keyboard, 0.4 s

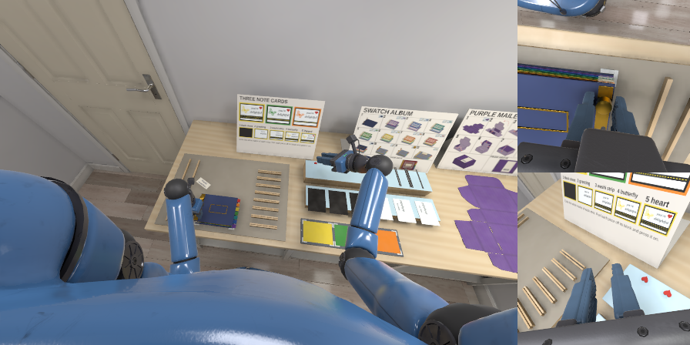R 267 646 488, -57 58 59, 76 10 64, 22. L -266 781 292, 0 100 0, -98 0 20, 25. Base. Head 11 57. Camera 843, 0 84 54, 100 0 0

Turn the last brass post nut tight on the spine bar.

L> r1 e17 x10
